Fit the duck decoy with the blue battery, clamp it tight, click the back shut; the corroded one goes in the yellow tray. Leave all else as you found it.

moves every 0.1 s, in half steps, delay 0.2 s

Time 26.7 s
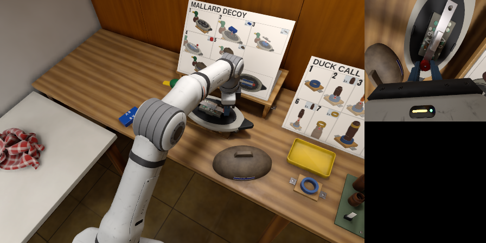C553 R524698409499600500497500600025e476611334

R504498499502382500500
R504498499502382500500
R502498500502382500500
R502498500502382500500
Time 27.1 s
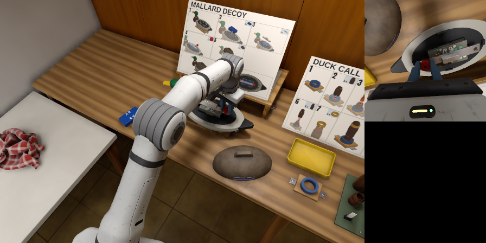C553 R524698409500600500421500562025e476611334

R502498500502382500500
R502498500502382500500
R502498500502384500500
R502498500500384500500
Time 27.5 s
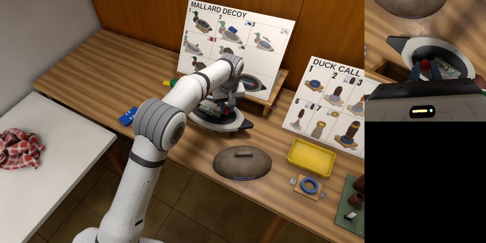C553 R524698409500600500402500479025e476611334

R502498500500382500500
R502498500500382500500
R502498500500384500500
R502498500500384500500
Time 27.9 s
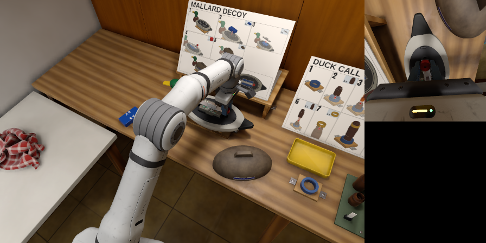C553 R524698409500600499453499412025e476611334

R502498500502384500500
R502498500502384500500
R502498500500408500500
R502498500500454500500
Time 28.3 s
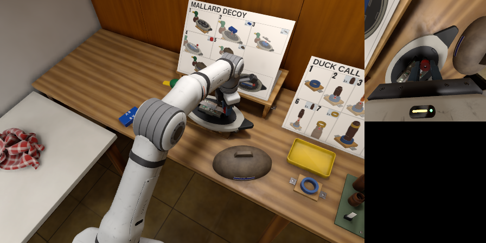C553 R524698409500600500537500407025e476611334

hold
hold
R502498500502502500510
R502498500502502500507
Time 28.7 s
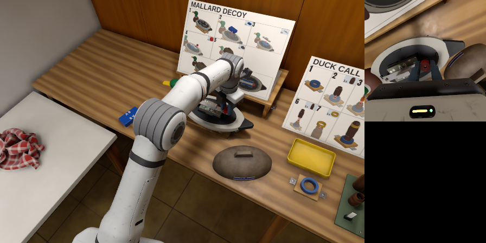C553 R524698409500600499564500423025e476611334

hold
hold
R500500500500508500500
R500500498500548500500
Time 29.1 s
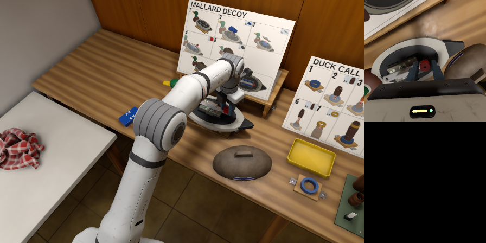C553 R525697409500600500563500423032e476611334

R500500498500594500500
R498500500500614500500
R498500500500618500500
R500500500500618502500
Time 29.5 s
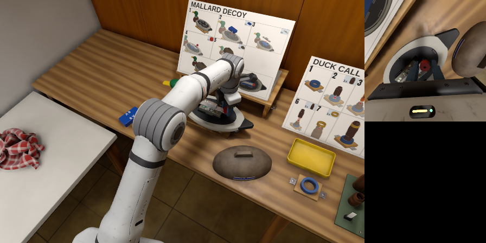C553 R525697409500600500522500402032e476611334

R500498500500618502500
R500500500500620500500
R500500500500620500500
R500500500500618500500
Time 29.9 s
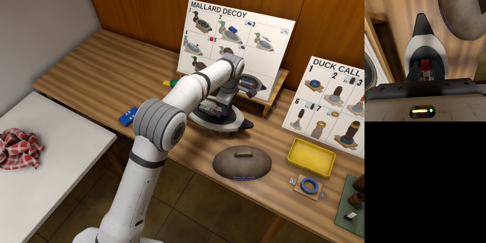C553 R525698409500600500439500421032e476611334

R500500498500618502500
R500500500500618502500
R500498500500618500500
R500500500500618500500
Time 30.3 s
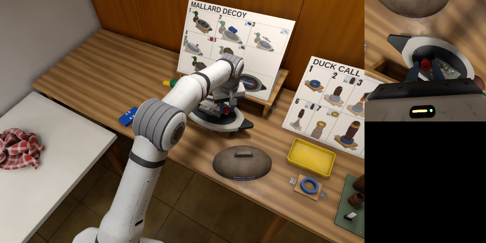C553 R525698409500600500400500498032e476611334

R500500500500618502500
R500500498500618502500
R500498500500618500500
R500498500500618500500
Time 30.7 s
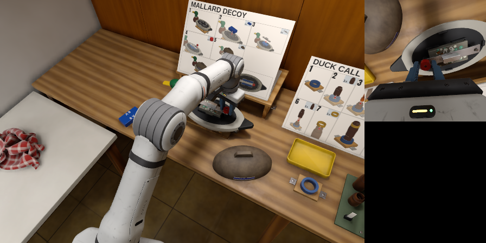C553 R525698409500600500435500576032e476611334

R500500500500620500500
R500500500500620502500
R498498500500618500500
R500498498500618500500
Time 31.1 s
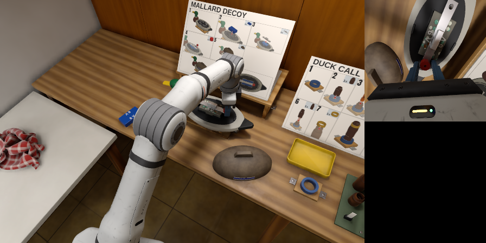C553 R525698409500600500518500598032e476611334

R500500500500618500500
R500500500502618500500
R500500500500614500500
R500498500500596500500
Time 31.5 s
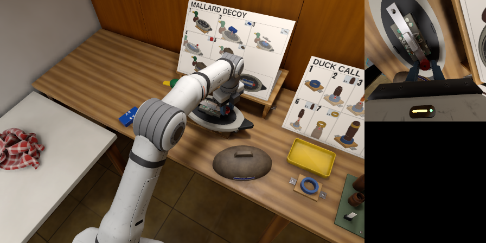C553 R525698409500600500587500549032e476611334

R500500500500574500500
R500500500500552500500
R500498498500534500481
R500500500500518500500
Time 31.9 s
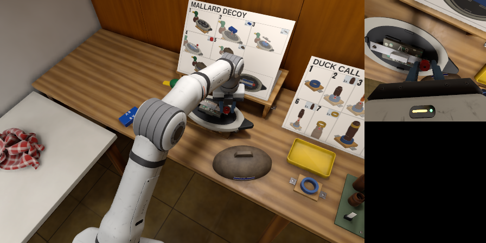C553 R525698409500600500599500486032e476611334

R500500500
hold
R502500500500490500490
R502500500500450500490
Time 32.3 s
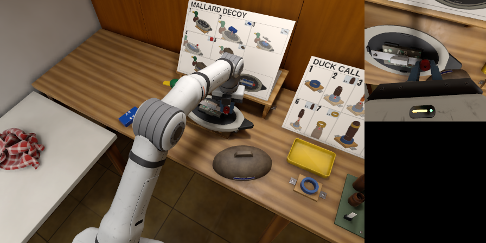C553 R524698409500600500597500474025e476611334

R502500500502408500500
R502500500502388500500
R502500500500382498500
R502500500500382498500
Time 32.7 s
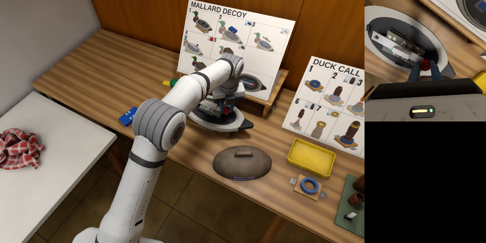C553 R524698409500600500598500519025e476611334

R502500500500382500500
R502500500500382500500
R502500500502384498500
R502500500502384500500
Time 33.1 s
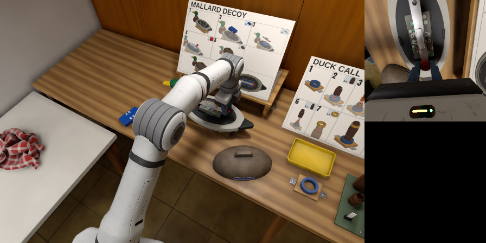C553 R524698409500600500548500588025e476611334

R502500500500382500500
R502500500500382500500
R502500500502384500500
R502500500502384500500
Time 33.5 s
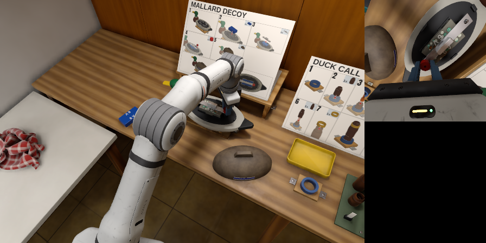C553 R524697409500600500464500593025e476611334

R502500500502384500500
R502500500502384500500
R502500500500382500500
R502500500500382500500
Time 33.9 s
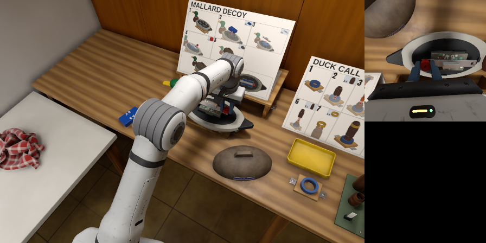C553 R524697409500600500406500533025e476611334

R502500500502384500500
R502500500502384500500
R502500500500384500500
R502500500500384498500
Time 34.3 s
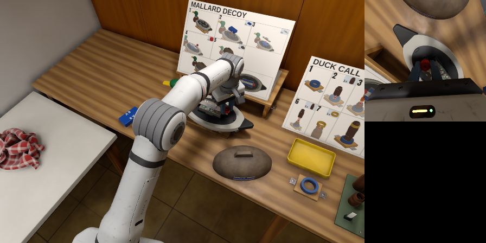C553 R524697409500600500414499449025e476611334

R502500500502382498500
R502500500500382500500
R502500500500384500500
R502500500502384500500
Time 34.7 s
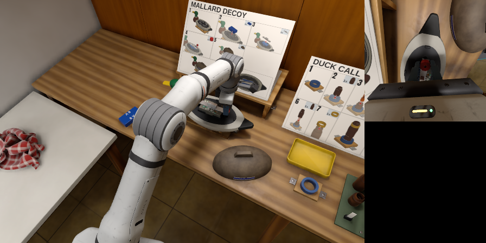C553 R524697409500600499484499401025e476611334

R502500500502390498500
R502500500502432500500
R502500500500476500500
hold
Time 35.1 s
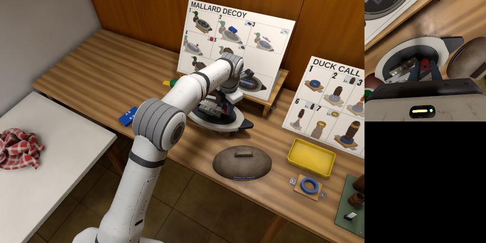C553 R524697409500600500560500420025e476611334

hold
R502500500500500500510
R502500500502500500507
hold
hold
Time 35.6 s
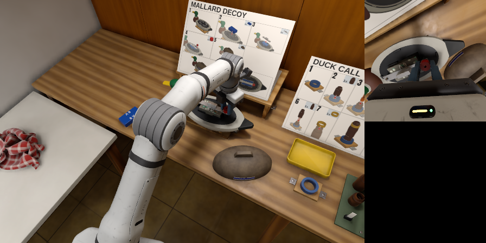C553 R524697409500600499564500423025e476611334

R500500500500510500500
R500500500500550500500
R500500500500592500500
R500498500500614500500
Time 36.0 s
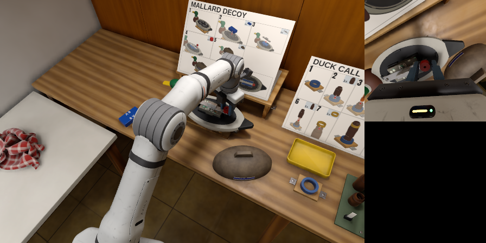C553 R525697409500600500562500421032e476611334

R500498500500618500500
R500498500500618502500
R500500500500618502500
R500500498500620500500
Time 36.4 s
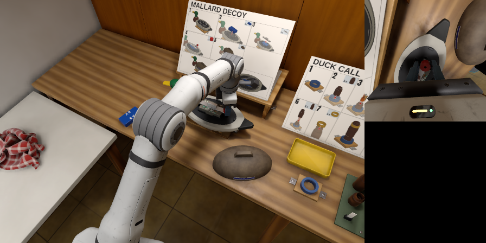C553 R525697409500600500489500401032e476611334

R500500498500620500500
R498498500500618500500
R500500500500618502500
R500500500500618502500
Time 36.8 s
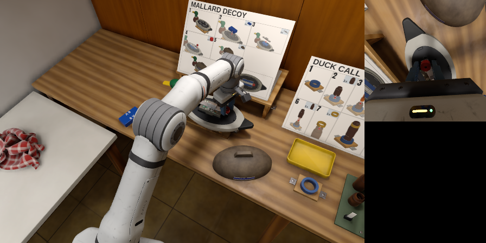C553 R525697409500600500416500446032e476611334

R500500500500618500500
R500500500500618500500
R500500500500618502500
R500500498500618502500
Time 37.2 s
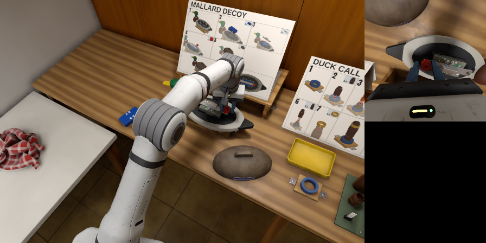C553 R525697409500600500405500530032e476611334

R500500500500618500500
R500498500500618500500
R500498500500620502500
R500500500500620502500
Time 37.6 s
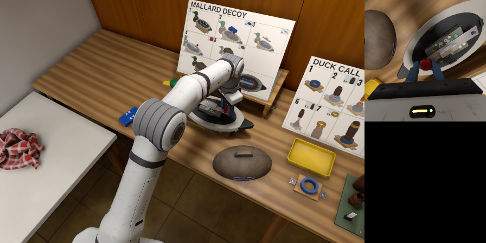C553 R525697409500600500463500593032e476611334

R500500500500618500500
R500500500500618500500
R500498500500618500500
R500498500500618500500
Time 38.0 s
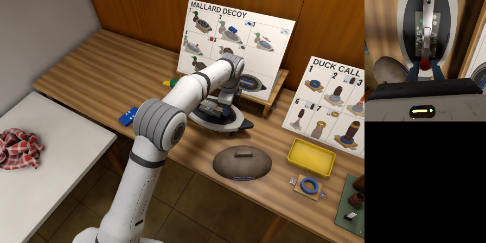C553 R525697409500600500548500587032e476611334

R500500500500614500500
R500500498500596500500
R500500498500574500500
R500498500500552500500
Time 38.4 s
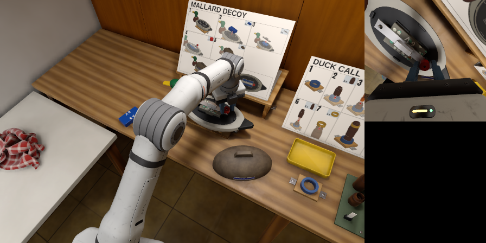C553 R525697409500600500598500519032e476611334

R500498500500534500481
R500500500500518500500
hold
hold
